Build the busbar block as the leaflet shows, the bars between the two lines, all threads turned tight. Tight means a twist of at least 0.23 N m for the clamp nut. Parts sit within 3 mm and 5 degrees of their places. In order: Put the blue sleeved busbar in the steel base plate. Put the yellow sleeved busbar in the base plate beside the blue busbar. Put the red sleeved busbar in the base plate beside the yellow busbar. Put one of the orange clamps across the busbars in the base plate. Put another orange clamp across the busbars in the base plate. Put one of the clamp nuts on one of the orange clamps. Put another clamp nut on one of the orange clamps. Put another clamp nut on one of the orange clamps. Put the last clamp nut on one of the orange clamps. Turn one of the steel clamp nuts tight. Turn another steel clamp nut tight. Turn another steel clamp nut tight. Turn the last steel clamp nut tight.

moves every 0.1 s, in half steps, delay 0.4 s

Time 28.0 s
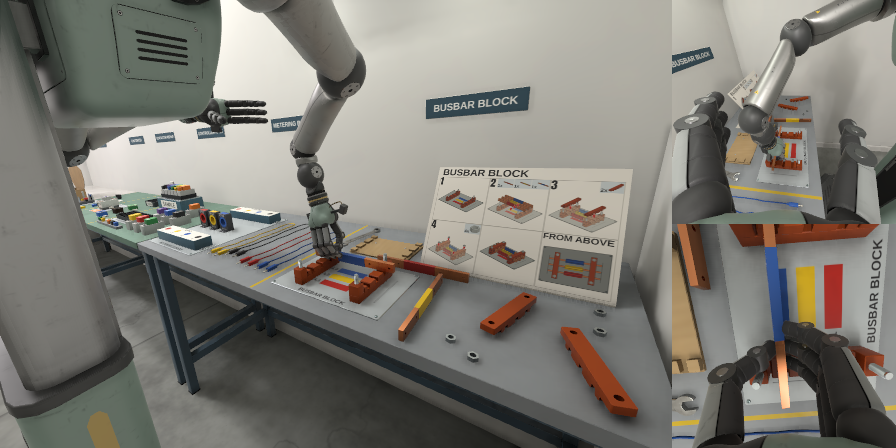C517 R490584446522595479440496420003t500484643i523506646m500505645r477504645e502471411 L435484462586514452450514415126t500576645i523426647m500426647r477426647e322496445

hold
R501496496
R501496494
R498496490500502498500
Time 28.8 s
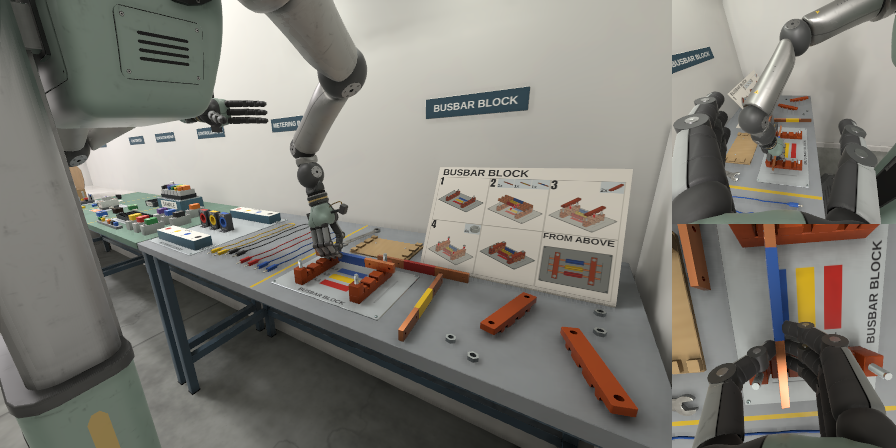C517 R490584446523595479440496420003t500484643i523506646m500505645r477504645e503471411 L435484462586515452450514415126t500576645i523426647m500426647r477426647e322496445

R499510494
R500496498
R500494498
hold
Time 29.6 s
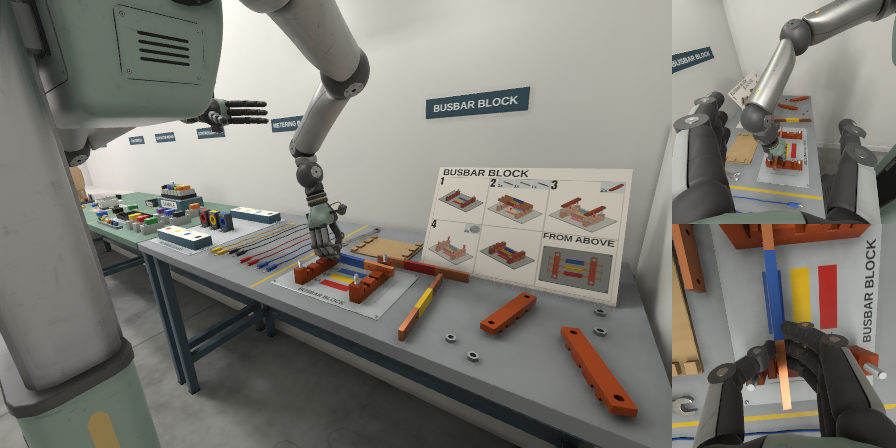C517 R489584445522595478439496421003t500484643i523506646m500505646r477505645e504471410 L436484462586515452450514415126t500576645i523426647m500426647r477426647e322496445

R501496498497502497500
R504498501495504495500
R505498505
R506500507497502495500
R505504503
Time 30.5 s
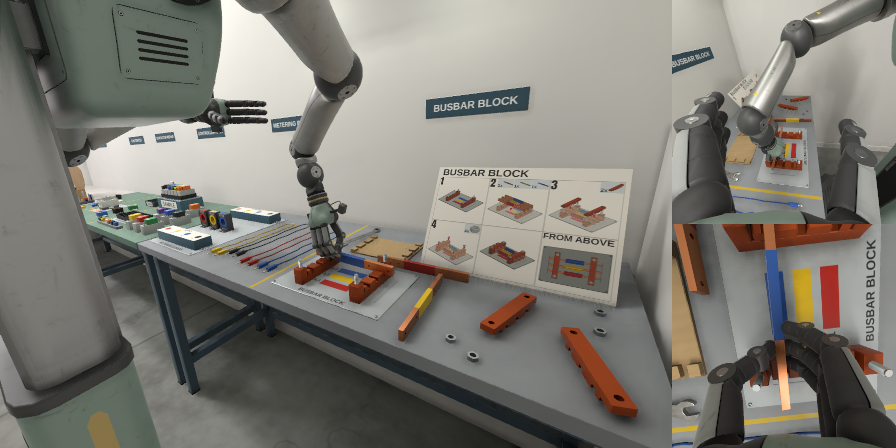C517 R490584446524594475437496423003t500484643i523506646m500505646r477504644e499472412 L435484462586515452450514415126t500576645i523426647m500426647r477426647e322496445

hold
Ri500478487
hold
R503496497502500501500t500532481i500480489m500482490r500483492
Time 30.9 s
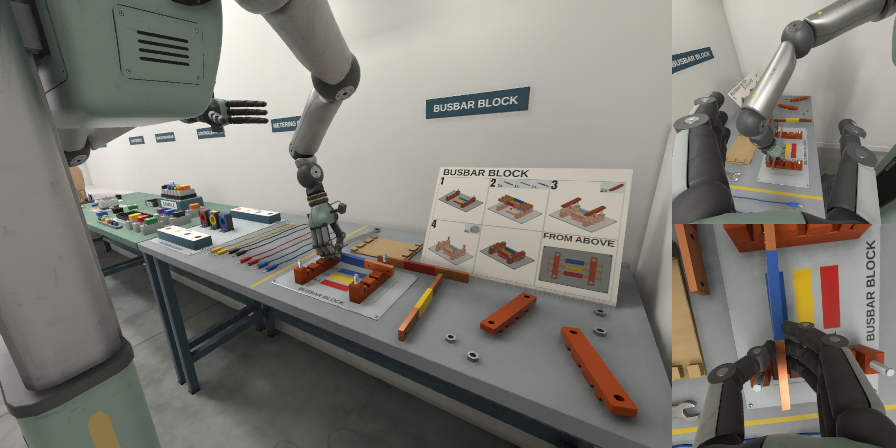C517 R490584446524594475437496423003t500484643i523506646m500505646r477504645e499472412 L435484462586515452450514415126t500576645i523426647m500426647r477426647e322496445

R503496497508500508500t500528485i500483491m500484492r500486494
R505498497513498513500t500525487i500484491m500486493r500487494
R507500496517498519500t500523488i500485492m500487493r500487494
R507500496520498524500t500522489i500487493m500488494r500488494
R505502497521498528500t500521490i500488494
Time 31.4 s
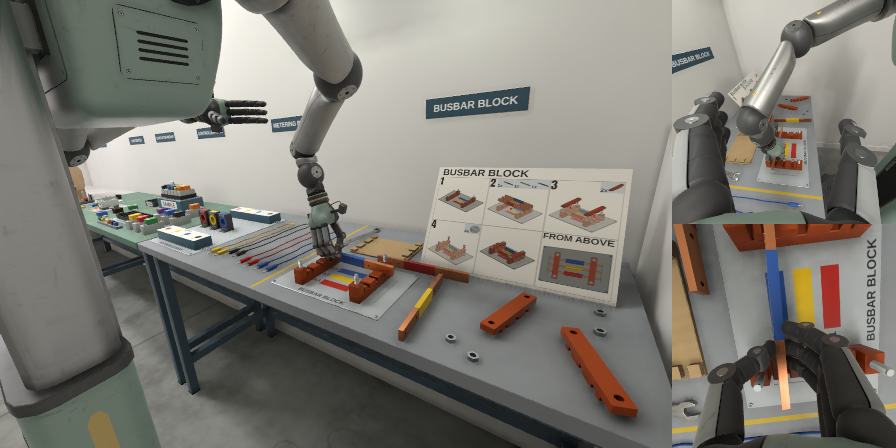C517 R490584446521595478437496423003t500484643i523506646m500505646r477505645e503471410 L435484462586514452450514415126t500576645i523426647m500426647r477426647e322496445

R505504497521498528500i500489495m500489495
R503506495523498527500t500520491r500488494
R503508495521498526500t500519491
R503508495518498522500
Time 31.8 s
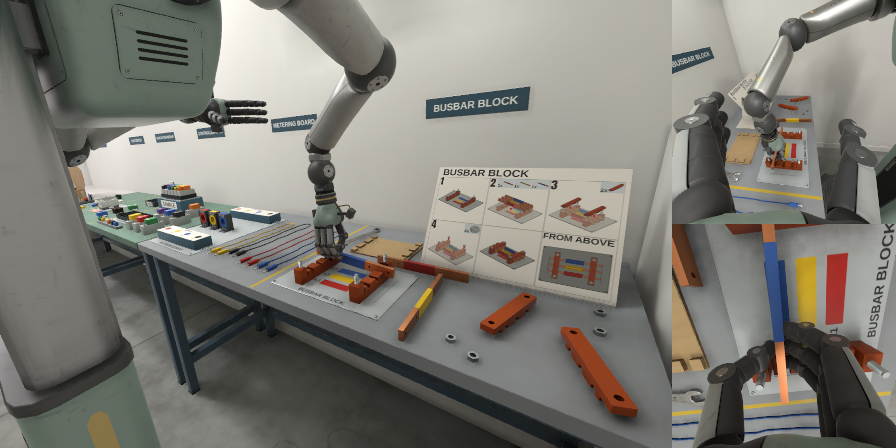C517 R491584446505599491438496421004t500484643i523506645m500506645r477505646e520469402 L435484462586514452450514415126t500576645i523426647m500426647r477426647e322496445

R503508497514498515500t500519492
R501508498m500489495
Rt500518492
hold
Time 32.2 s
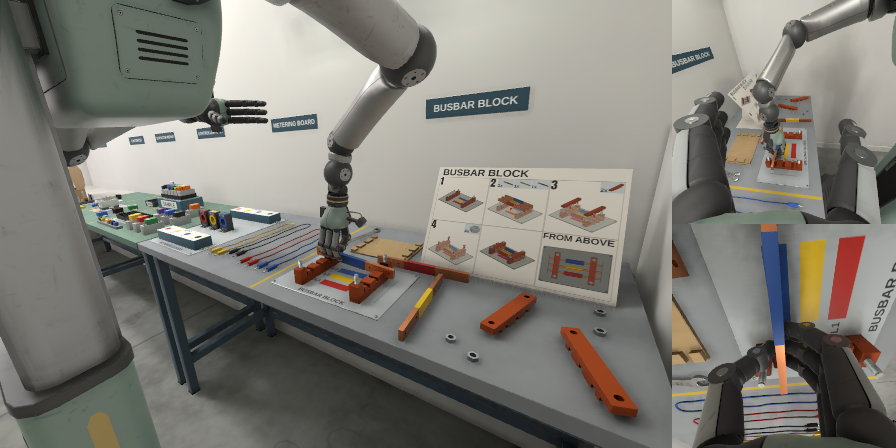C517 R491585445486599506440496420004t500484643i523506645m500506645r477505646e533470390 L435484462586515452450514415126t500576645i523426647m500426647r477426647e322496445

hold
hold
R501500496500498500500
R499494496499496496500
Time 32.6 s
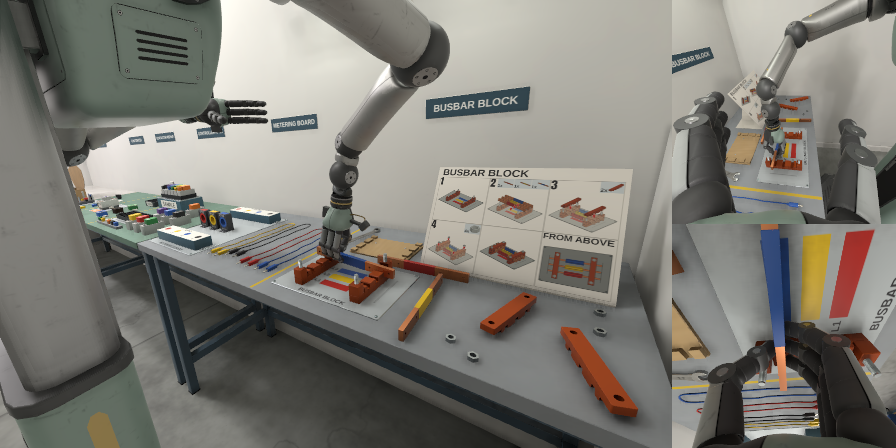C517 R491585445485599507440497420004t500484643i523506646m500506645r477505646e535471388 L435484462586514452450514415126t500576645i523426647m500426647r477426647e322496445

hold
R495496495502496500500
R497498495
R497502497
R500506498500500500500
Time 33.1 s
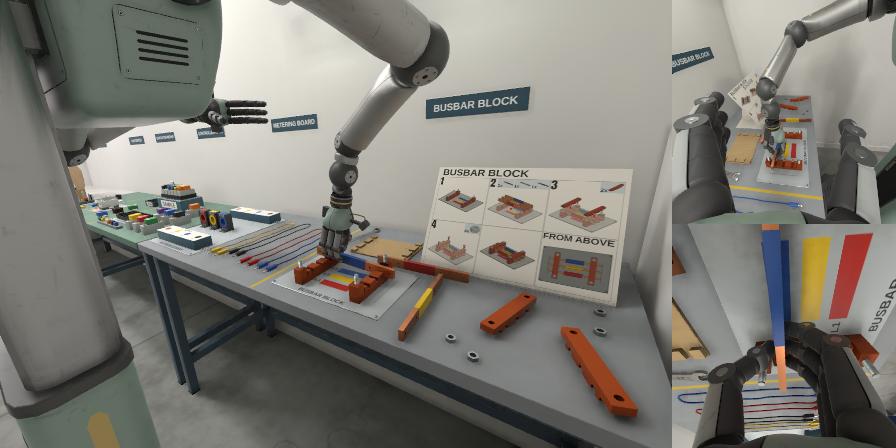C517 R491585445486599506442497419004t500484643i523507646m500506646r477505646e534470389 L436484462586515452450514415126t500576645i523426647m500426647r477426647e322496445

R500510498
hold
Ri500489495
hold
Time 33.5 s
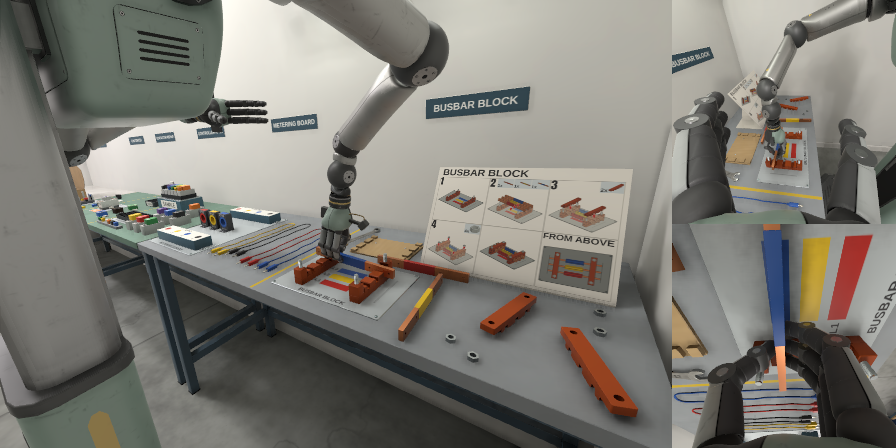C517 R491585445486599507442498418004t500484643i523507646m500506646r477505646e534470389 L435484462586515452450514415126t500576645i523426647m500426647r477426647e321496445

Rm500490496
hold
hold
R499502494t500528484i500483492m500484492r500483490
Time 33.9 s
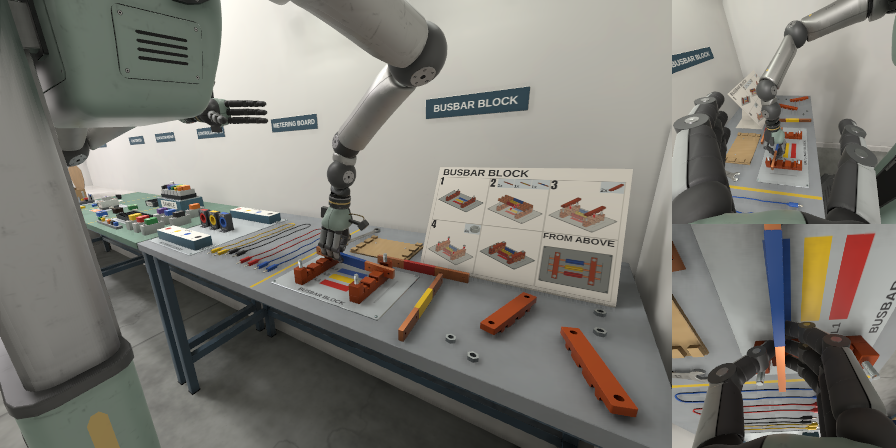C517 R491585445487599507442498418004t500484643i523507646m500506645r477505645e534470389 L435484462586514452450514415126t500576645i523426647m500426647r477426647e322496445

R499494494t500535477i500479489m500480489r500479487
R499492494t500536477i500478489m500479489r500478487
R499490494
R497492495
R499494494
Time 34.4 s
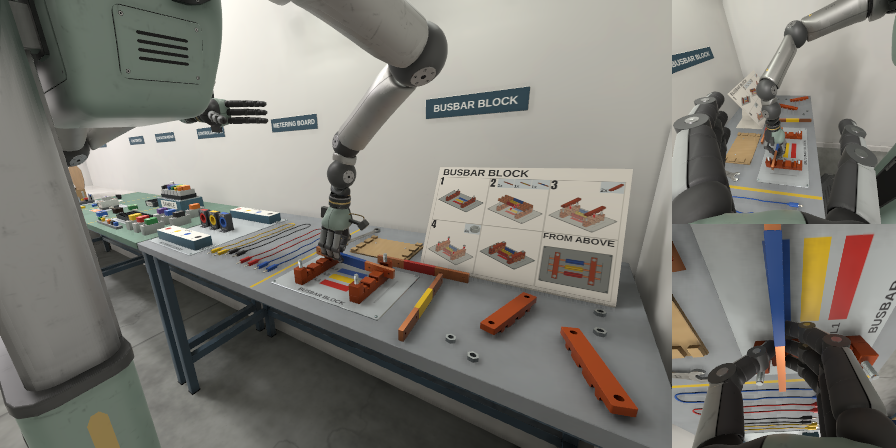C517 R491584445487599506442497418003t500484643i523506646m500506645r477505645e534470389 L435484462586515452450514415126t500576645i523426647m500426647r477426647e322496445

hold
hold
hold
hold
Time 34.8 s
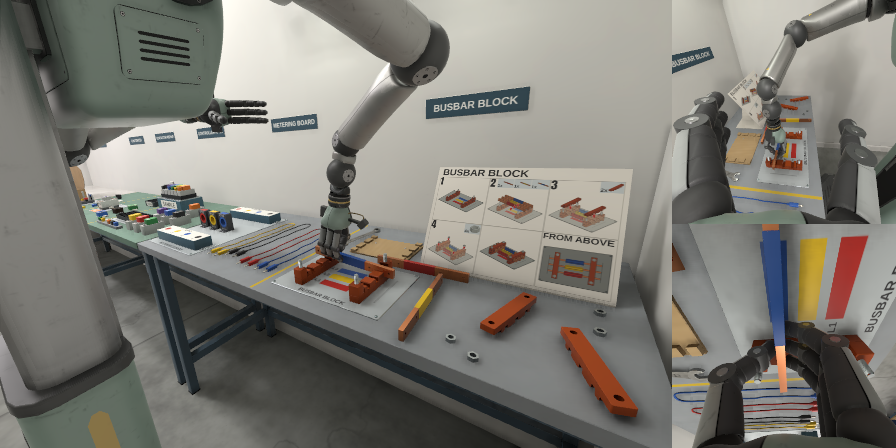C517 R490584444486599506443497418003t500485643i523506646m500505646r477505645e535470389 L435484462586515452450514415126t500576645i523426647m500426647r477426647e321496445

hold
R500500498t500531481i500482490m500482490r500480488
R500504498t500527485i500484492m500484492r500482490
R501508498503500505500t500525487i500486493m500486493r500484491
R501508498509500510500t500523489i500487494m500487494r500485492
R503508495512500514500t500521490i500488494m500488494
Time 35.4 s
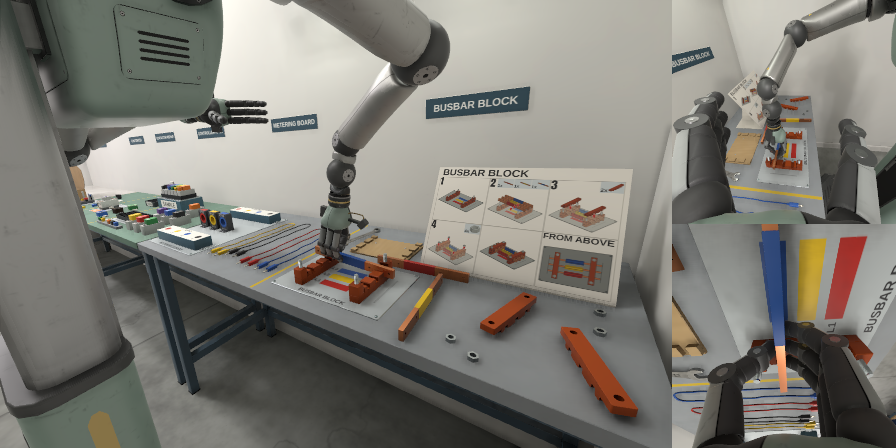C517 R490584444486599506443497418003t500484643i523506646m500505646r477505645e535470389 L435484462586515452450514415126t500576645i523426647m500426647r477426647e321496445

R503506495512500514500t500521491i500489495m500488495r500486492
R503506495512500514500t500520491m500489495
R503504495509500512500i500490496r500486493
R501502496506500507500t500520491m500490495r500487493
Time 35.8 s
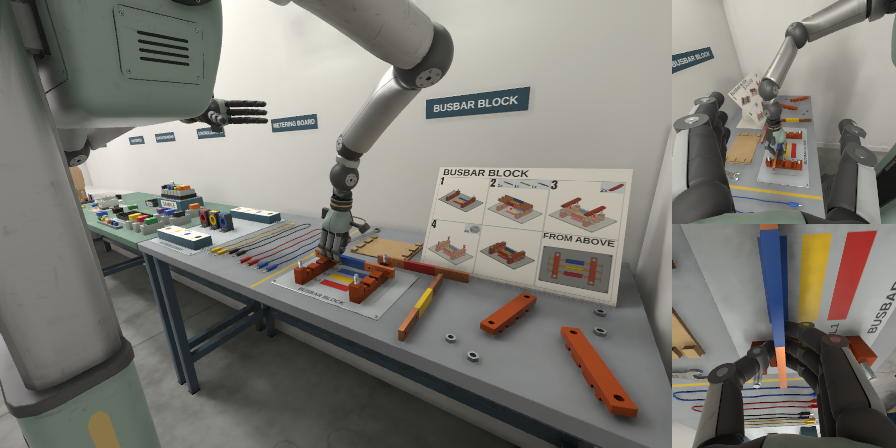C517 R490586445480597511443497418004t500484643i523506646m500506646r477505646e537472385 L435484462586514452450514415126t500576645i523426647m500426647r477426647e321496445

R501502498
Rt500519491i500491496
hold
hold
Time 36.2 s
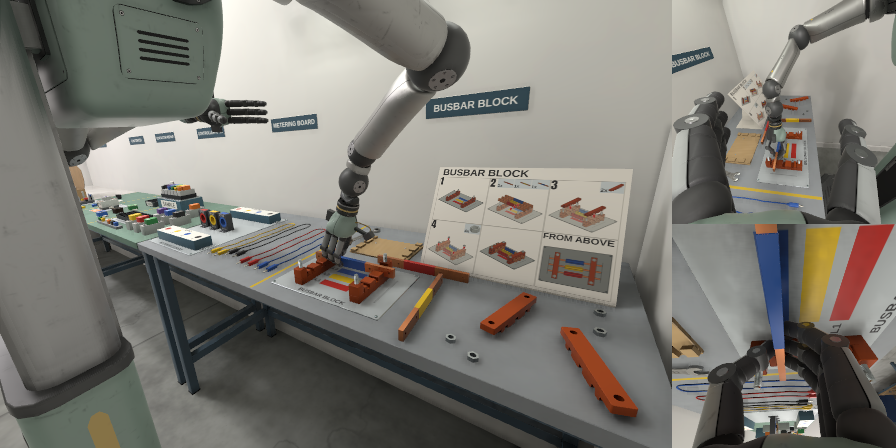C517 R490587444473595516443498418004t500484643i523506646m500505646r477505645e540474380 L435484462586515452450514415126t500576645i523426647m500426647r477426647e321496445

R501500496500500502500t500510496i500495498m500495498r500493497
R501498496t500500501i500499500m500499500r500499500
Rt500499500i500501500m500501500r500501500
hold
R500498498t500500499i500501500m500501500r500501500
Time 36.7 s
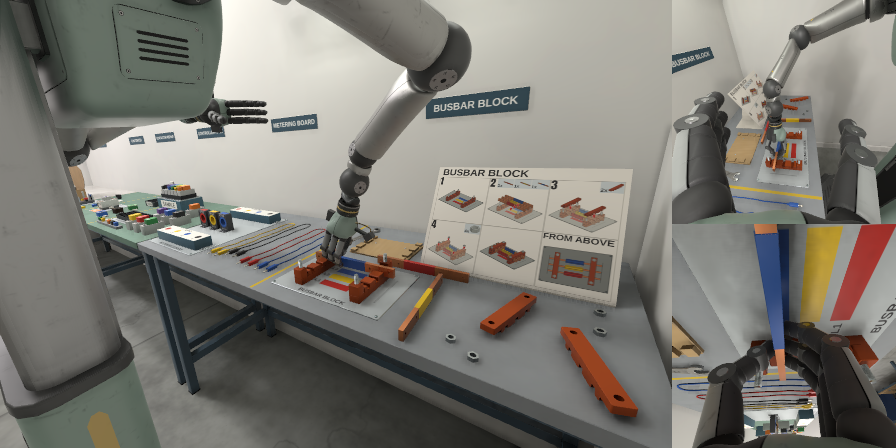C517 R490587444473595516443498418004t500483643i523506646m500506646r477505645e540474379 L435484462586515452450514415126t500576645i523426647m500426647r477426647e321496445

Rt500500499i500501500m500501500r500501500
R500492498t500499500i500502500m500502500r500502500
R500484498t500499500e503486503
R501464496i500501500
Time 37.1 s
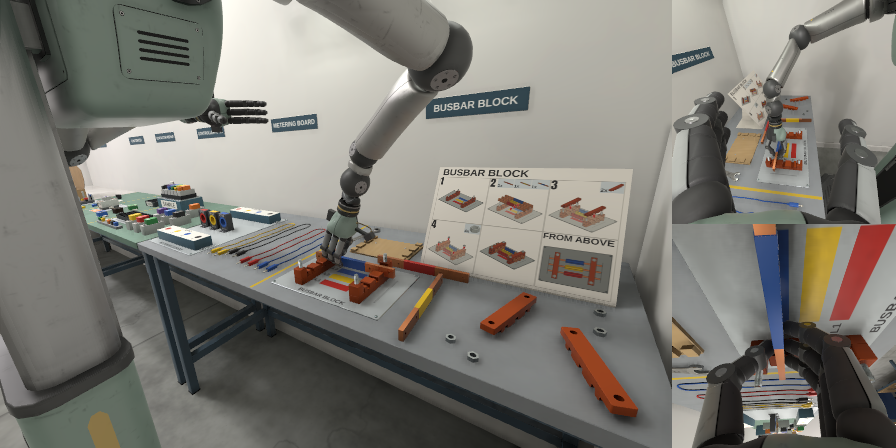C517 R490587444472595516443498418008t500481644i523508646m500507646r477506646e540474379 L435484462586515452450514415126t500576645i523426647m500426647r477426647e321496445

R501448496
R501442498i500502500m500502500r500502500
R500448498i500506500m500506500r500506500
R500468498i500506500m500507500r500507500
Rt500500501r500506501
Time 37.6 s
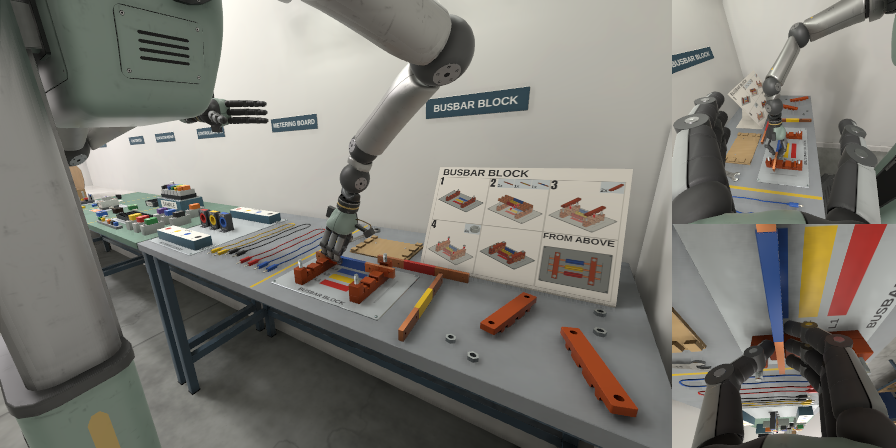C517 R491582444472595517443498418011t500480644i523509646m500509646r477508646e543469378 L435484462586514452450514415126t500576645i523426647m500426647r477426647e321496445

Rt500501501
Rt500502501
Ri500501500
Rt500502500
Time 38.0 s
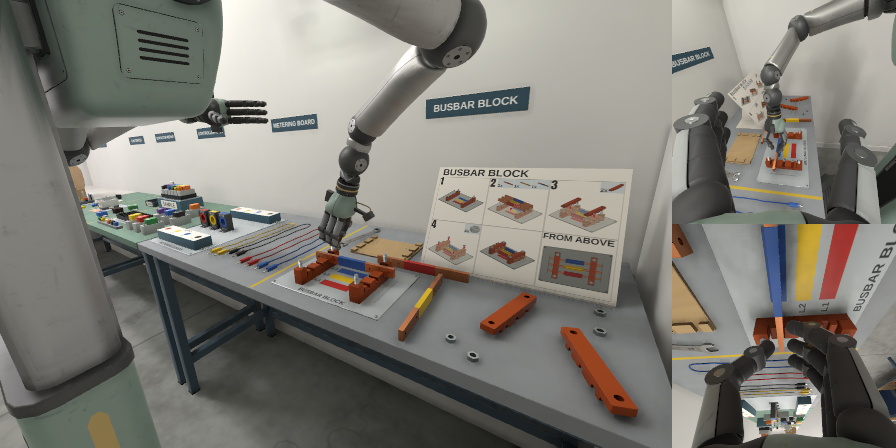C517 R491573444472595517443498418016t500480644i523514646m500514646r477513646e544465378 L435484462586514452450514415126t500576645i523426647m500426647r477426647e321496445

hold
hold
R501500496
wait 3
Rt500497501i500505502m500503501r500505501
Rt500484505i500518504m500517505r500520504
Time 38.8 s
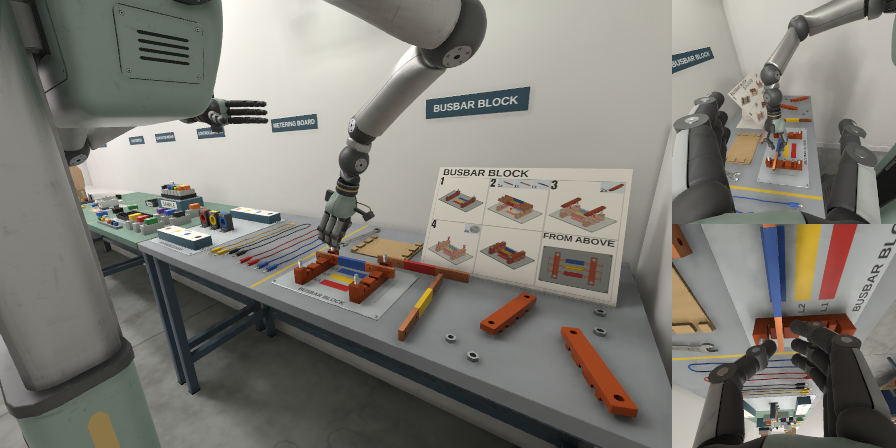C517 R491573444472595516443498418016t500482645i523516646m500516646r477515647e544466377 L435484462586515452450514415126t500576645i523426647m500426647r477426647e321496445

Rt500467506i500549503m500537505r500559499
Rt500452501i500569491m500550500r500569491
Rt500454497i500562484m500544496r500560484
hold
Rt500482495i500517490r500515491
Ri500512491r500511492
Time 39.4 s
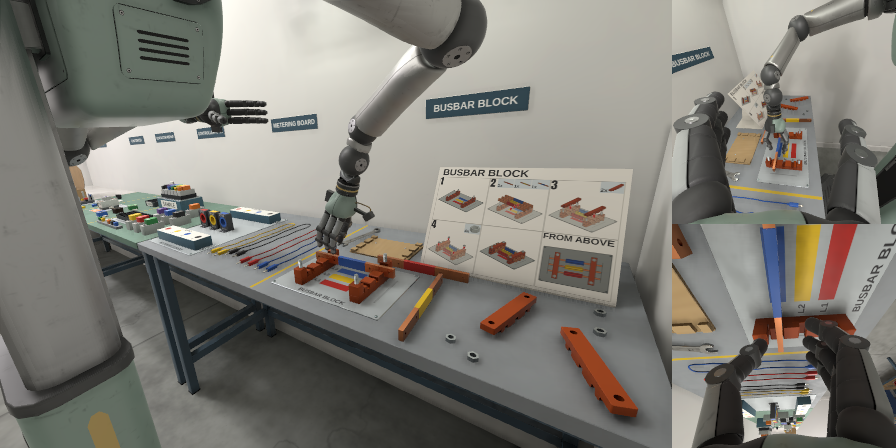C517 R491573444472595516443498418071t500457651i523557651m500547652r477562650e544466377 L435484462586515452450514415126t500576645i523426647m500426647r477426647e321496445

Ri500509493r500508494
R503496495500510498500t500501499i500507494m500497500r500507494
R509490487495526495500t500505499m500493500
R515488478490542492500t500509499m500490499
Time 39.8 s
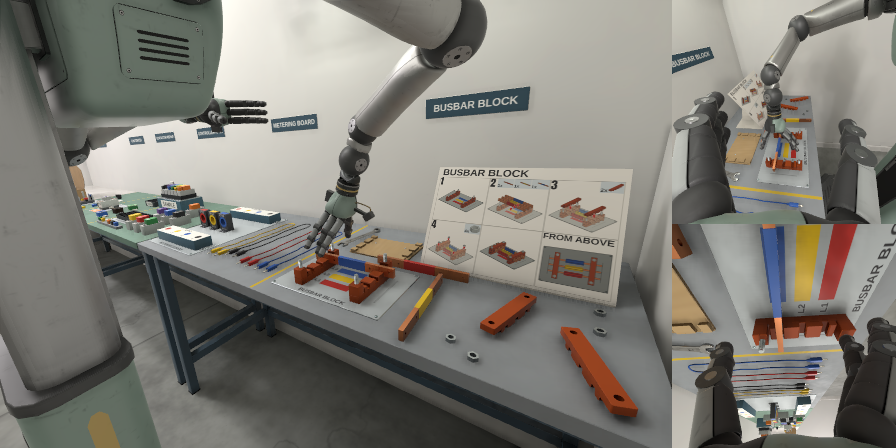C517 R491573444472595516443498418126t500427646i523596635m500574647r477595635e544466377 L435484462586515452450514415126t500576645i523426647m500426647r477426647e321496445

R518490473488556493500t500510499m500490499
R520492471486562493500t500510499m500490499e501500498
R522494470484566494500t500508500m500490500
R524496472483566496500t500507500m500489500
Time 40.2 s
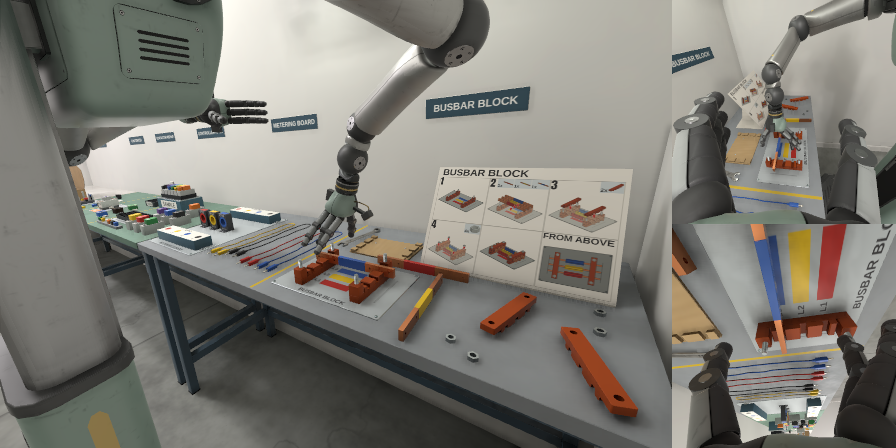C517 R493572442479596517429497430118t500431645i523602629m500567647r477602629e545466376 L435484462586515452450514415126t500576645i523426647m500426647r477426647e321496445

R522498472481566498500t500506500m500489500
R524498472482568500500t500506500m500488500
R524498472482566502500t500507500m500488500
R524498472483566506500t500508500m500488500
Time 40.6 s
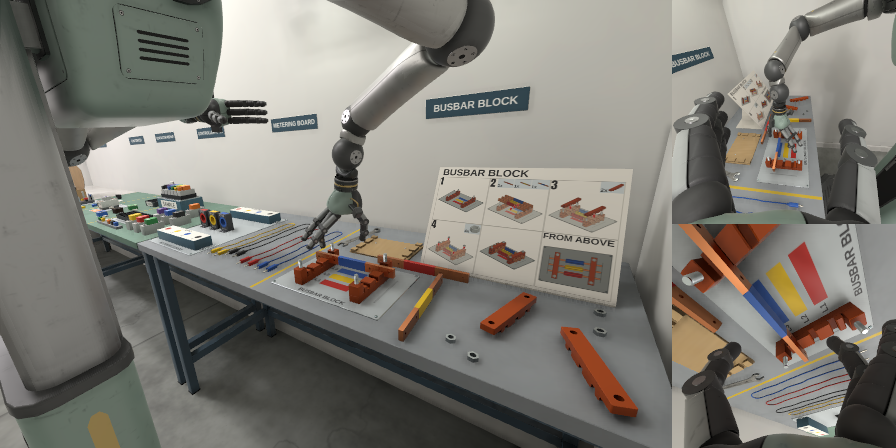C517 R498571436491599513404495472096t500441645i523602629m500555647r477602629e546466375 L435484462586514452450514415126t500576645i523426647m500426647r477426647e321496445

R526500471483566508500t500509500m500488500e507502486
R525500469484566510500t500509500m500488500
R526498471484566512500t500509500m500488500
R526500471487566513500t500509500m500488500
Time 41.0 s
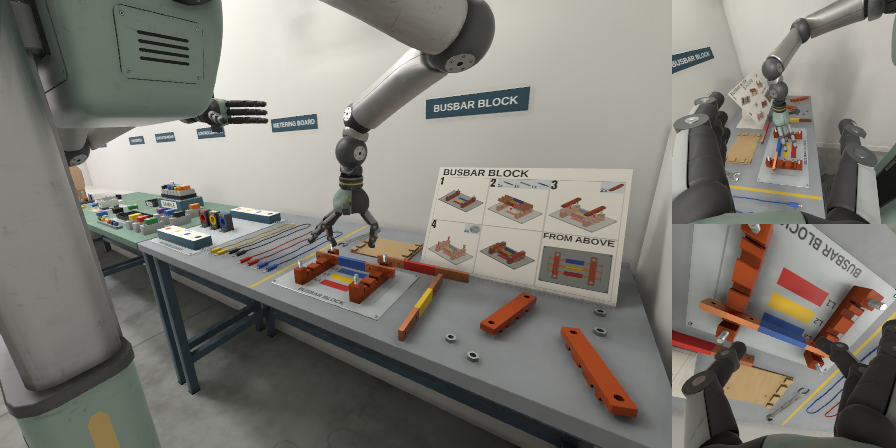C517 R503571430493600503403493522076t500447645i523602629m500541646r477602629e546469373 L435484462586515452450514415126t500576645i523426647m500426647r477426647e321496445

R525500469489566515500t500509500m500488500
R525500469492564516500t500509500m500495500
R527502469494564516500t500511500m500495500
R527502469496564517500t500512500
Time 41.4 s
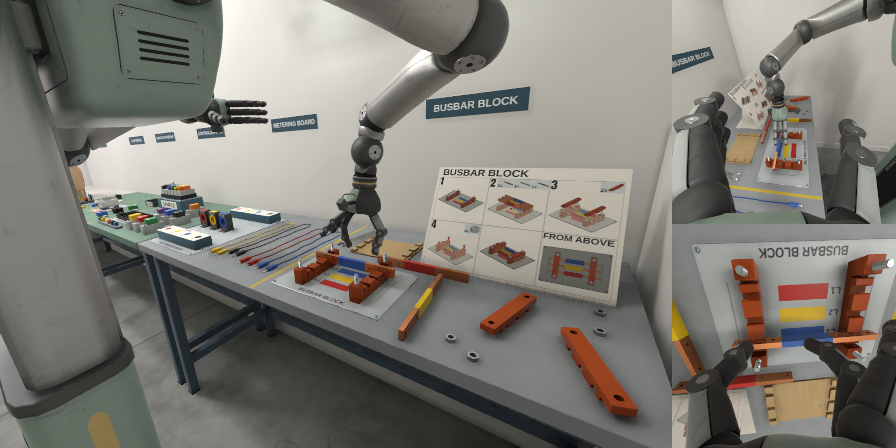C517 R509571424483598497432491572050t500458645i523602629m500526647r477602629e549470366 L435484462586515452450514415126t500576645i523426647m500426647r477426647e321496445

R525502469498566519500t500512500
R525502469500566518500m500499500e511506417
R525502467502566518500t500506498i500498502m500491497r500499501e508500414
R525502467504564517500t500502499i500501500m500499500r500501500
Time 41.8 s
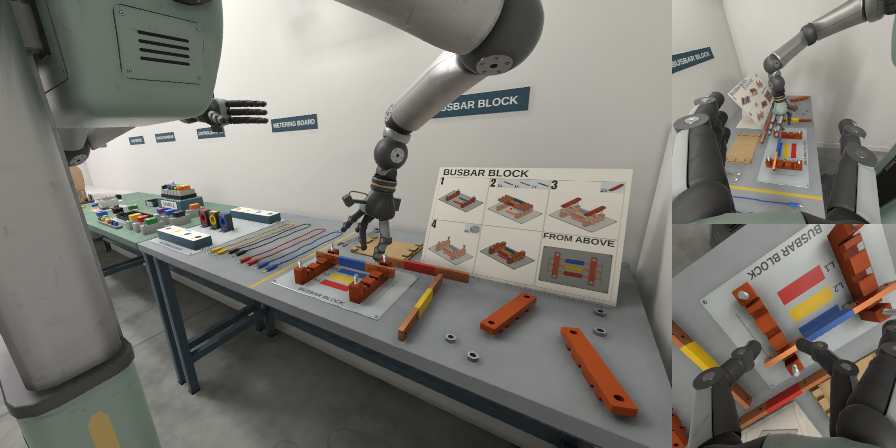C517 R514571417470595504476489596033t500469645i523602629m500520647r477602629e552473352 L436484462586515452450514415126t500576645i523426647m500426647r477426647e321496445

R524504465507564519500t500504500m500501501
R525504467510566516500t500507499i500498501m500494498r500498502
R523504468512566514500t500500501i500499501m500503501r500499501
R521504468513564513500t500500501i500501499m500501500
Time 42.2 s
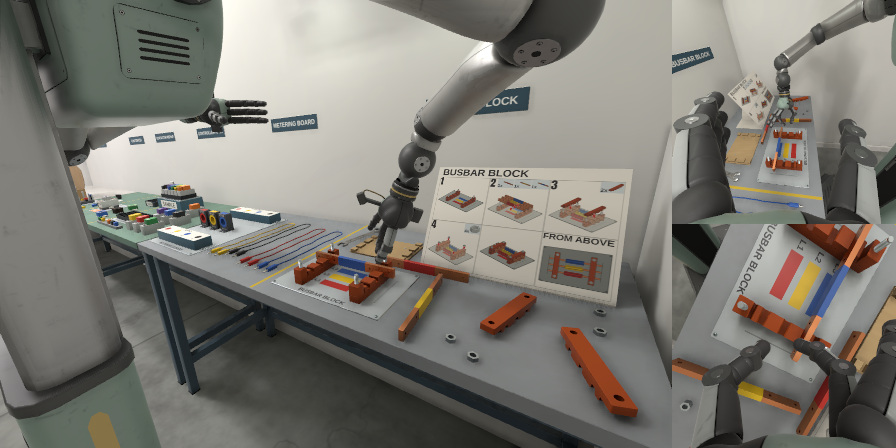C517 R519572412464592519520488597022t500476644i523602629m500515645r477602629e554474332 L436484462586515452450514415126t500576645i523426647m500426647r477426647e321496445

R521506468515564513500t500500501i500504496m500505501
R521506468517566510500i500503497
R519508469516568508500
R517508469518566506500i500503497
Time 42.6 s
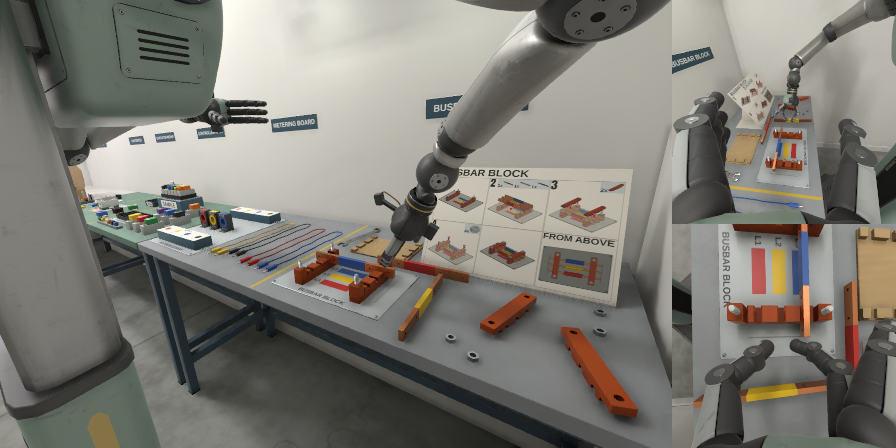C517 R525573405472584545570486570022t500478645i523601631m500517646r477602629e551472311 L436484462586515452450514415126t500576645i523426647m500426647r477426647e321496445

R517508469519566504500e484500467
R518508471520566499500
R518508473520566497500
R516512473520564497500
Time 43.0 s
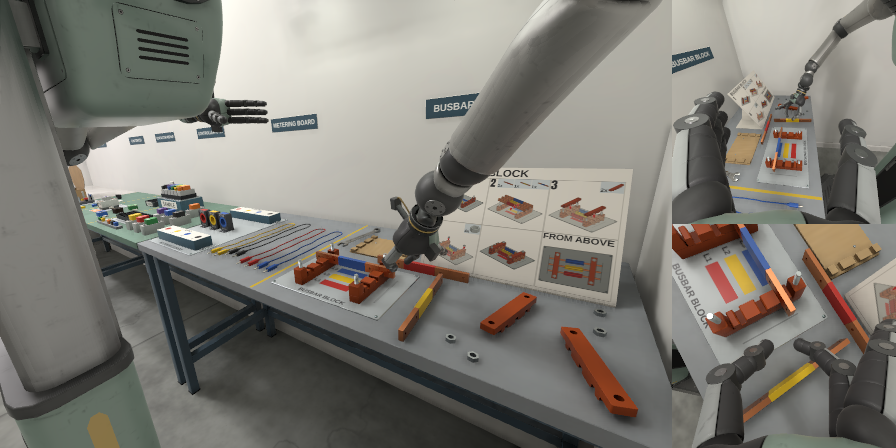C517 R529574400491578562594486531022t500479645i523600631m500519646r477602629e547470297 L436484462586515452450514415126t500576645i523426647m500426647r477426647e322496445

R518516473519566493500
R515520476515562492500
R510524481511550493500
R507524488509534494500e471566524
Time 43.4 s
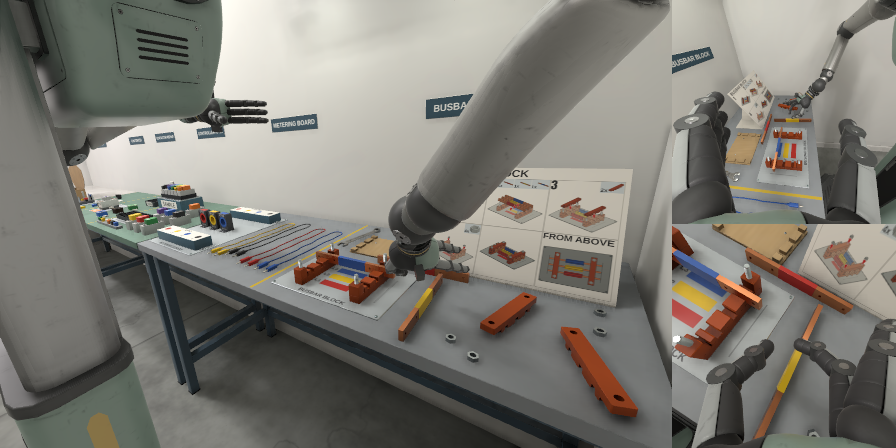C517 R534576394524568569597485481022t500479645i523600631m500519646r477602629e543475293 L436484462586515452450514415126t500576645i523426647m500426647r477426647e322496446

R501518498503514495500
R499512502
hold
hold
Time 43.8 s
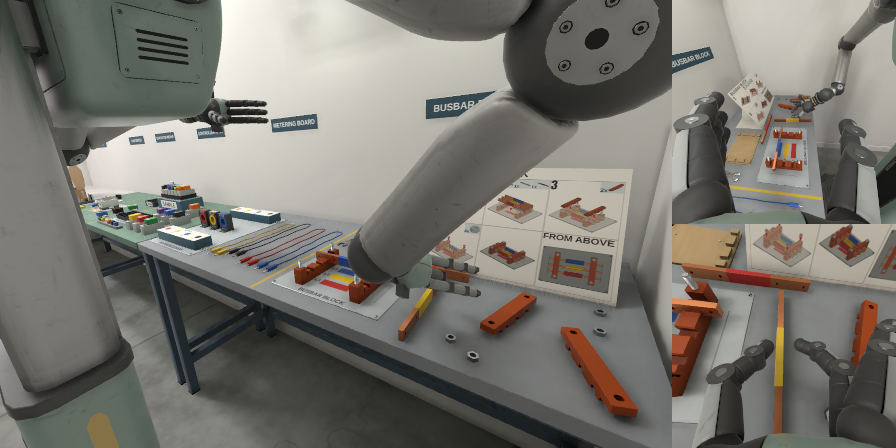C517 R538581389552561560582484445022t500479645i523600631m500519646r477602629e536491296 L436484462586515452450514415126t500576645i523426647m500426647r477426647e322496446

hold
hold
hold
hold
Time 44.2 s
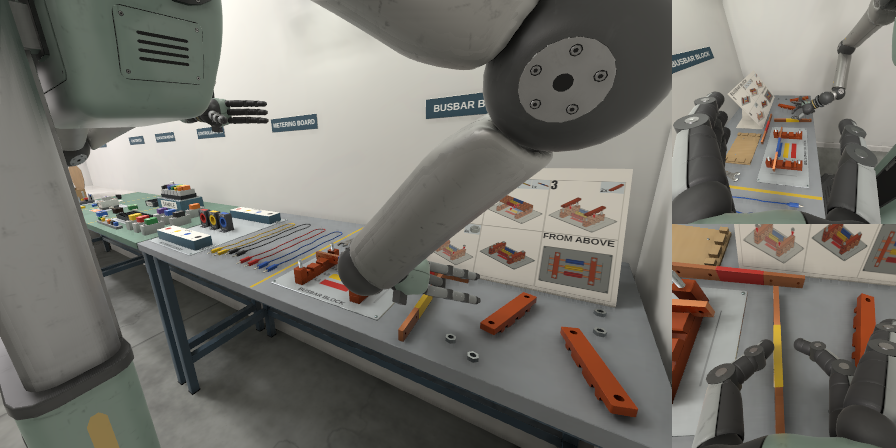C517 R538582389553561559581483444022t500479645i523600631m500519646r477602629e535493298 L436484462586515452450514415126t500576645i523426647m500426647r477426647e322496446

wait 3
R499512502t500498499m500502500
R497526503
R495532503
R495534503
R498530500t500499500
R500522498
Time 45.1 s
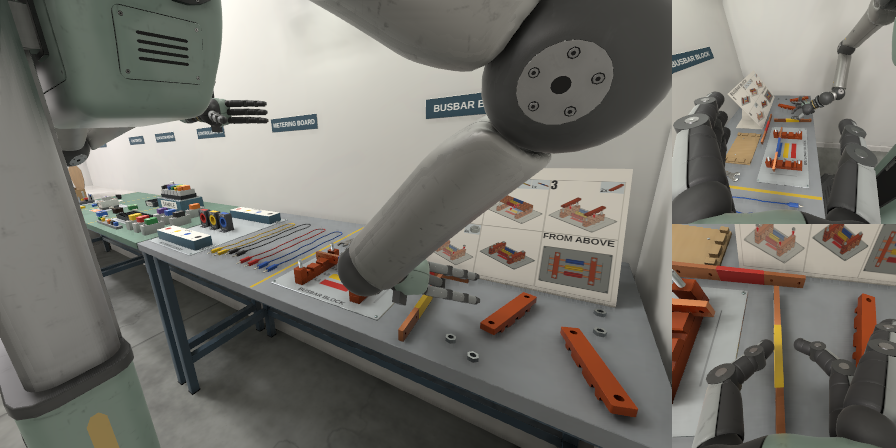C517 R538584390553561559581483445023t500479645i523600631m500520646r477602629e534495299 L436484462586515452450514415126t500576645i523426647m500426647r477426647e322496446

R500512498
hold
hold
hold
